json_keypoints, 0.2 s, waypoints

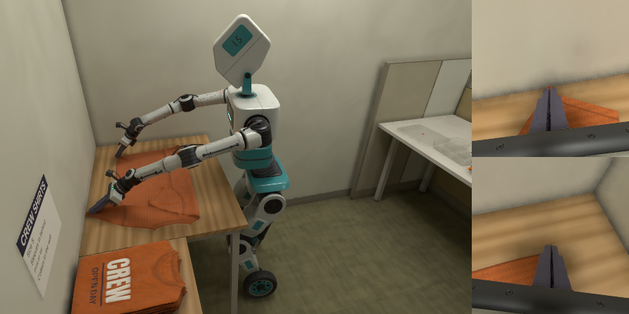R 763 -281 799, 55 -17 -82, -29 -96 0, 2. L 801 210 799, 79 7 -61, 9 -100 0, 3. Base. Camera 352 1398 1771, -15 -84 -52, -99 16 2
{"right": {"points": [697.0, -260.6, 897.1, 766.2, -270.6, 799.0, 759.8, -291.5, 799.1]}, "left": {"points": [706.1, 201.4, 872.2, 801.8, 198.8, 799.0, 799.8, 221.3, 799.1]}, "base": [0.0, 0.0, 0.000]}

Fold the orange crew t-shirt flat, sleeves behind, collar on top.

{"right": {"points": [697.3, -260.2, 894.6, 765.9, -270.9, 796.2, 760.0, -290.0, 796.2]}, "left": {"points": [706.5, 200.8, 870.8, 801.7, 199.4, 797.0, 800.0, 219.3, 797.1]}}
